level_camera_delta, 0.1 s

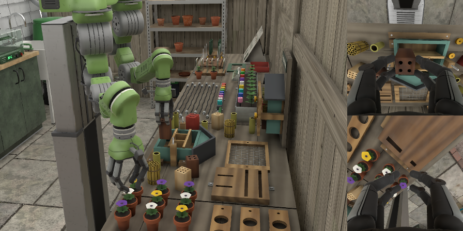R -142 563 962, 1 100 0, -83 1 -56, 20, tips 19 -18 147, 18 18 147, -18 18 146, -18 -18 147. L -53 588 1521, 1 100 0, 19 -1 98, 40, tips 18 28 146, 18 -28 146, -18 -28 146, -18 28 146. Base. Camera 771, -1 35 94, 100 3 0

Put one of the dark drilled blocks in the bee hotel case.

R500500500500500500501t500500500i500500500m500500500r500499500 L491500495499499501485t500490497i500516495m500516495r500484495 B500500500
